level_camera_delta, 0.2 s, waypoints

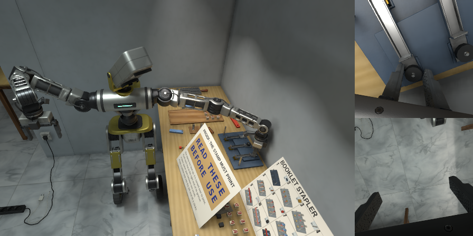R -562 685 700, 0 100 0, 99 0 16, 110. L 498 959 885, 0 100 0, 46 0 89, 31. Base. Camera 1009, 2 63 78, 100 -4 0

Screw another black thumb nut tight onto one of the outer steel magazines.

R500500500 L501494500500477500501 B500500500
